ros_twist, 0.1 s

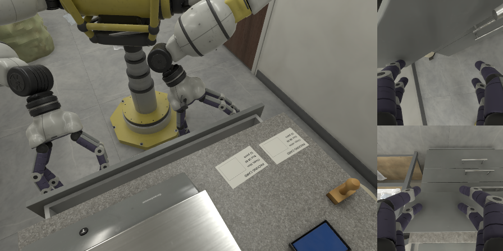R 874 51 745, 55 36 -75, -54 84 0, 113, tips 29 -69 235, 29 70 234, -29 69 234, -29 -71 235. L 575 465 691, 24 57 -79, 17 -82 -54, 202, tips 29 117 235, 29 -116 235, -29 -117 235, -29 117 234. Camera 1162 428 1439, -61 -6 -79, -8 100 -1

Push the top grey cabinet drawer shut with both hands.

right_twist: {linear: {x: 0.113, y: 0.070, z: -0.001}, angular: {x: 0.00, y: 0.00, z: 0.00}}
right_gripper: {position: 0.114}
right_thumb: {thumb_x: 0.000, thumb_y: 0.000, thumb_z: 0.000}
right_index: {index_x: 0.000, index_y: 0.000, index_z: 0.000}
right_middle: {middle_x: 0.000, middle_y: 0.000, middle_z: 0.000}
right_ring: {ring_x: 0.000, ring_y: 0.000, ring_z: 0.000}
left_twist: {linear: {x: 0.112, y: 0.070, z: -0.001}, angular: {x: 0.00, y: 0.00, z: 0.00}}
left_gripper: {position: 0.202}
left_thumb: {thumb_x: 0.000, thumb_y: 0.000, thumb_z: 0.000}
left_index: {index_x: 0.000, index_y: 0.000, index_z: 0.000}
left_middle: {middle_x: 0.000, middle_y: 0.000, middle_z: 0.000}
left_ring: {ring_x: 0.000, ring_y: 0.000, ring_z: 0.000}
